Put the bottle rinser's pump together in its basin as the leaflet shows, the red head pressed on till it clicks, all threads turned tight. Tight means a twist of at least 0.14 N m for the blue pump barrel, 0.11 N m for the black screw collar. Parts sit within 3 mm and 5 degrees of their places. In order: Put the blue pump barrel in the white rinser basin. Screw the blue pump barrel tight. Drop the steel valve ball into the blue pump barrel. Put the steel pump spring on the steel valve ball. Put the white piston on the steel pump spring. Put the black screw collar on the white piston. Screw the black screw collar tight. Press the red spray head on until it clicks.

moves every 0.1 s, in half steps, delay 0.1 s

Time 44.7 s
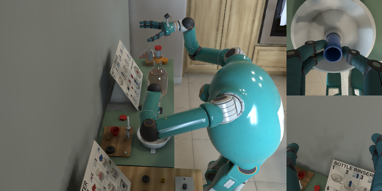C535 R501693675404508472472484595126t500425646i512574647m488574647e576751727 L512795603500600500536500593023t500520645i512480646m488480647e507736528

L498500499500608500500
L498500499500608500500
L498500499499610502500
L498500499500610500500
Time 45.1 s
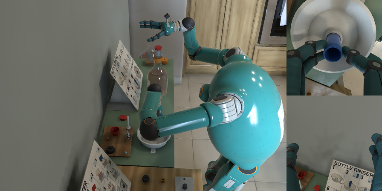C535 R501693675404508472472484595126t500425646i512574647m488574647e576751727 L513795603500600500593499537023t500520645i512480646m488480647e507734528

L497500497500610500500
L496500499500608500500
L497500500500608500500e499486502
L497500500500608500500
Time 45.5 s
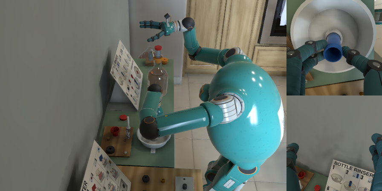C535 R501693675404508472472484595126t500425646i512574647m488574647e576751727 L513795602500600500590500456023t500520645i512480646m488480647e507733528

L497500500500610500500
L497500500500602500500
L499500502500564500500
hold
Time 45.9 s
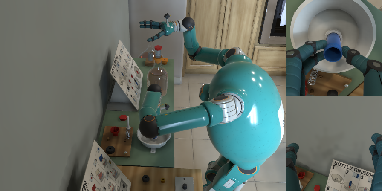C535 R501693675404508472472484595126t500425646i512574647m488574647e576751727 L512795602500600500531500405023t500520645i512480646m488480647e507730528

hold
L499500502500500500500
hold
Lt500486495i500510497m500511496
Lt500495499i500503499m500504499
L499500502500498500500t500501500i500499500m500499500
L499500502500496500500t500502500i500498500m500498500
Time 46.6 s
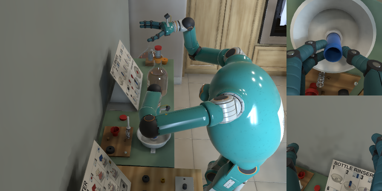C535 R501693675404508472472484595126t500425646i512574647m488574647e576751727 L512795602500600500521500402023t500520646i512480646m488480647e507730528

L500500500500490500500t500503499i500497500m500496500
L500500500500452500500t500503499i500496500m500495500
L500500500500412500500m500496500
L502500501500396500500t500503500i500499500
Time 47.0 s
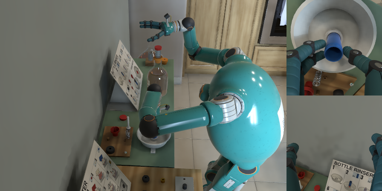C535 R501693675404508472472484595126t500425646i512574647m488574647e576751727 L512795602500600500538500407030t500524645i512477646m488477647e507731528

L502500501502392501500i500499500
L502500501502392501500e500502500
L500500500500392500500
L500500500500392500500
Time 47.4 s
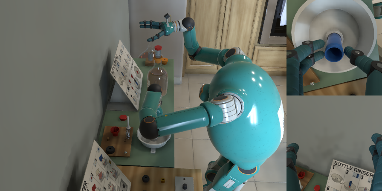C535 R501693675404508472472484595126t500425646i512574647m488574647e576751727 L512795603500600500593500463035t500527645i512475646m488474647e507732528

L502500501500392500500
L500500500500390500500
L499500502500390500500
L499500502502392501500
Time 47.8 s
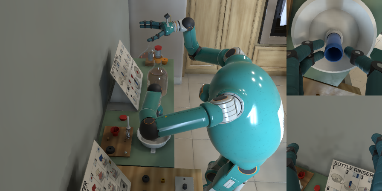C535 R501693675404508472472484595126t500425646i512574647m488574647e576751727 L512795603500600500590500544035t500527645i512475646m488474647e507734528

L499500502502392501500
L500502500500392500500e500504503
L499500502500392500500
L499500502500392500500
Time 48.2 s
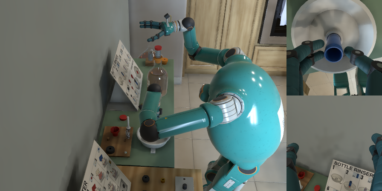C535 R501693675404508472472484595126t500425646i512574647m488574647e576751727 L512795603500600500528500596035t500527645i512475646m488474647e507736528

L498500499500392500500
L498500499499392502500
L500500500499392502500
L500500500502392501500
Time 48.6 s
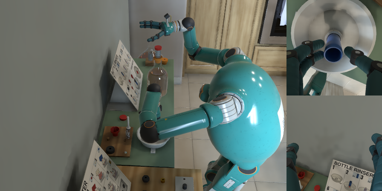C535 R501693675404508472472484595126t500425646i512574647m488574647e576751727 L512795603500600500449500586035t500527645i512475646m488474647e508738528

L498500499502392501500
L498500499500392500500
L500500500500390500500e503506500
L500500500500390500500
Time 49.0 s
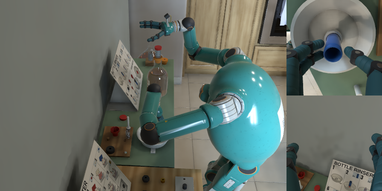C535 R501693675404508472472484595126t500425646i512574647m488574647e576751727 L512795603500600500402500521035t500527645i512475646m488474647e508741528

L501500498500400500500
L501502498500438500500
hold
L500500500
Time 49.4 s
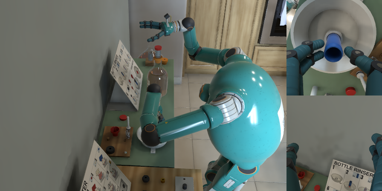C535 R501693675404508472472484595126t500425646i512574647m488574647e577751727 L512795603500600500411500454035t500527645i512475646m488474647e509743528

L500500500500500500500
hold
Lt500496500i500504500m500504500
Lm500505500
L500500500500502500500t500496500i500504500m500505500
L500500500500504500500t500496500i500504500m500505500
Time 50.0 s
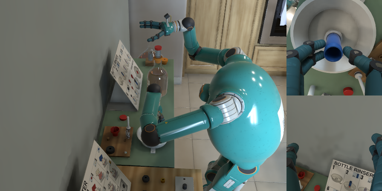C535 R501693675404508472472484595126t500425646i512574647m488574647e576751727 L512795603500600500412500453029t500524645i512477646m488478647e509743528

L500500500500512500500t500496500i500505500m500505500
L500500500500546500500t500499500i500501500m500501500
L500500500500582500500t500494498i500505498m500505498
L500502500500600500500t500487495i500510496m500510496
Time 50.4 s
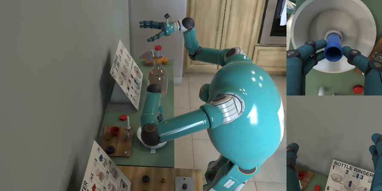C535 R501693675404508472472484595126t500425646i512574647m488574647e577751727 L512795603500600500403500477026t500522646i512479647m488480647e509742528

L500502500500608500500t500482493i500514495m500514495
L500500500498610499500
L500500500498610499500m500514495
L500500500500608500500i500513496
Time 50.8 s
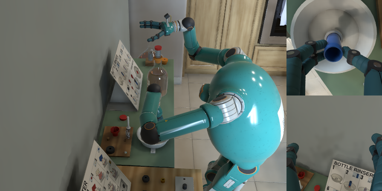C535 R501693675404508473472484595126t500425646i512574647m488574647e577751727 L512795603500600500416500555023t500520645i512480646m488481646e508740528

L500500500500608500500
L498500499500610500500e496482499
L498500499500610500500
L498500499500608500500
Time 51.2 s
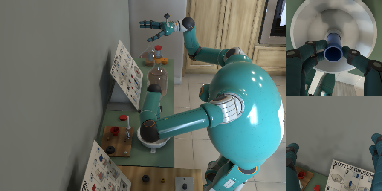C535 R501693675404508472472484595126t500425646i512574647m488574647e576751727 L512795603500600500484500599023t500520645i512480646m488481646e508737528

L498500499500608500500
L498500499500608500500
L498500499500610500500
L497500500500610500500
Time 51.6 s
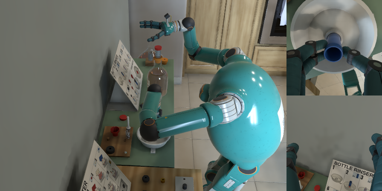C535 R501693675404508472472484595126t500425646i512574647m488574647e576751727 L513795603500600500562500579023t500520645i512480646m488481646e507735528

L497500500500608500500
L497500500500608500500
L497500500500610500500
L497500500500610500500e499484502
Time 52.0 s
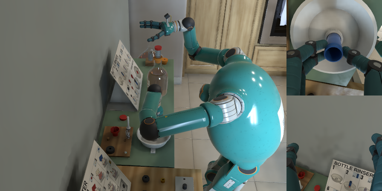C535 R501693675404508472472484595126t500425646i512574647m488574647e576751727 L513796603500600500600500507023t500520645i512480646m488481646e507734528

L497500500500608500500
L499500502500608500500
L499500502500610500500
L499500502500610500500
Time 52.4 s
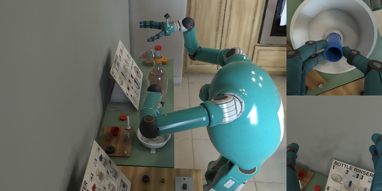C535 R501693675404508472472484595126t500425646i512574647m488574647e576751727 L512796602500600500573500431023t500520645i512480646m488481646e507732528

L499500502500602500500
L500500500500562500500
L500498500500522500500
hold
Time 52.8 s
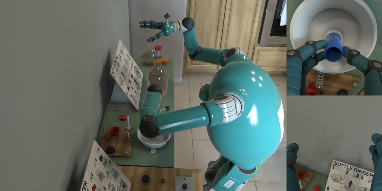C535 R501693675404508472472484595126t500425646i512574647m488574647e576751727 L512796602500600500522500403023t500520645i512480646m488481646e507731528

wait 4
L502498501
hold
hold
L502498501500498500500t500491497i500507498m500507498
Lt500499500i500501500m500501500
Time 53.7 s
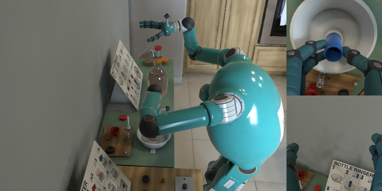C535 R501693675404508472472484595126t500425646i512574647m488574647e576751727 L512796602500600500522500402023t500520645i512480646m488481646e507731528

L500498500500498500500t500501500i500498500m500499500
L501498498500490500500t500502500i500497500m500497500
L503500500500452500500t500503500i500496500m500496500
L502500501500410500500
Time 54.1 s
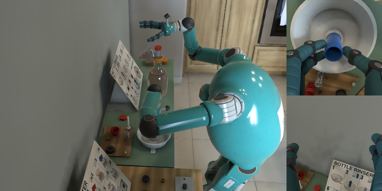C535 R501693675404508472472484595126t500425646i512574647m488574647e576751727 L512795602500600500531500405028t500523645i512478646m488478647e507730528

L500500500500392500500
L500500500500388500500t500501500m500498500e500502500
L500500500500388500500t500501500i500499500
L500500503502388501500t500501500
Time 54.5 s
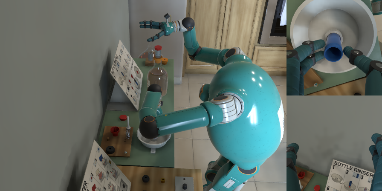C535 R501693675404508472472484595126t500425646i512574647m488574647e576751727 L513795602500600500590500457033t500525646i512475647m488476647e507732528

L500502503502388501500t500501500m500499500
L500500500500388500500
L500500500500388500500
L499500502500388500500
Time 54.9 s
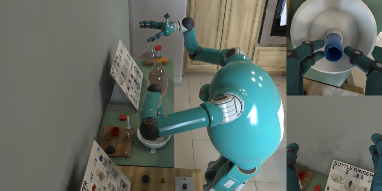C535 R501693675404508472472484595126t500425646i512574647m488574647e576751727 L513795603500600500592500539034t500526646i512475647m488475647e507734528

L499500502500388500500e499504502
L499500502499388502500
L500500500500388503500
L500500500502388501500
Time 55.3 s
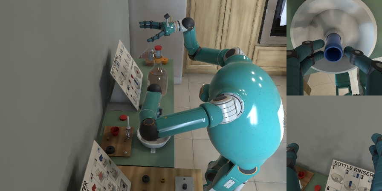C535 R501693675404508472472484595126t500425646i512574647m488574647e576751727 L512795603500600500531500595035t500526646i512475647m488475647e507736529

L498500499500388500500
L497500500500388500500
L497500500500388500500
L500500500502388501500
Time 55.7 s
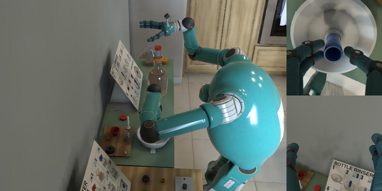C535 R501693675404508472472484595126t500425646i512574647m488574647e576751727 L512795603500600500448500586035t500526646i512475647m488475647e508738528

L500500500502390501500
L501500498500390500500e503506500
L498500499500388500500
L498500499500396500500
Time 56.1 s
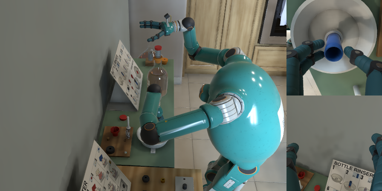C535 R501693675404508472472484595126t500425646i512574647m488574647e576751727 L512795603500600500402500518035t500526646i512475647m488475647e508741528

L501502498500436500500
L500500500500476500500
hold
hold
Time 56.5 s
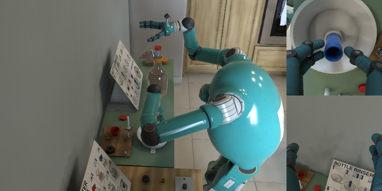C535 R501693675404508472472484595126t500425646i512574647m488574647e576751727 L512795603500600500403500478035t500526646i512475647m488475647e509742528

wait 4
L500502500
hold
hold
hold
L500500500500502500500t500495500i500505500m500506500
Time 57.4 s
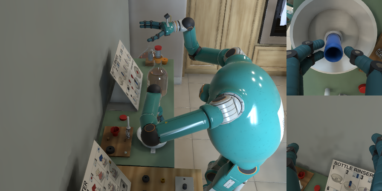C535 R501693675404508472472484595126t500425646i512574647m488574647e576751727 L512796603500600500402500478035t500526646i512475647m488475647e509742528

hold
L500500500500504500500t500495500i500505500
L500498500500512500500t500495500i500505500m500506500
L500500500500544500500t500497499i500502499m500503499
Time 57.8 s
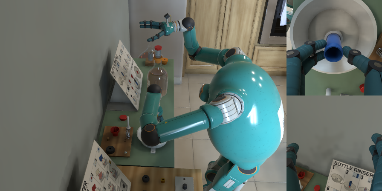C535 R501693675404508472472484595126t500425646i512574647m488574647e576751727 L512796603500600500402500481026t500522646i512479647m488479647e509742528

L500500500500578500500t500490496i500507497m500508497
L500500500500596500500t500483493i500512495m500513495
L500500500500602500500t500481492i500514495m500514494
L502500501500602500500m500515495
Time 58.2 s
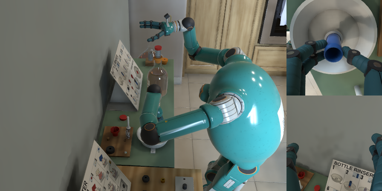C535 R501693675404508472472484595126t500425646i512574647m488574647e576751727 L512796603500600500408500540023t500521645i512480646m488481647e508741528

L502498501500604500500m500514495
L500498500500604500500
L500500500500604500500e496482502
L500498500499604502500
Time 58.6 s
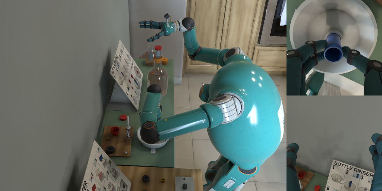C535 R501693675404508472472484595126t500425646i512574647m488574647e576751727 L512796603500600500463500593023t500520645i512480646m488481646e508739528

L500498500500604500500
L500498500498604499500
L500498500500604500500
L500500500500604500500
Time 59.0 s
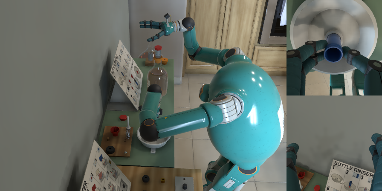C535 R501693675404508472472484595126t500425646i512574647m488574647e576751727 L512796603500600500540500591023t500520645i512480646m488481646e507736528

L500500500500604500500
L500498500500604500500
L500498500500604500500
L500500500498604499500
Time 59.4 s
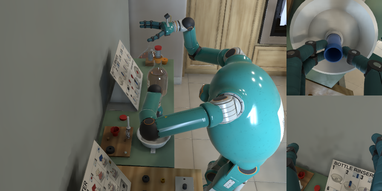C535 R501693675404508472472484595126t500425646i512574647m488574647e576751727 L513796603500600500593500536023t500520645i512480646m488481646e507735528

L498498499498600499500e500486500
L498498499500584500500
L500500500500564500500
L500500500500544500500
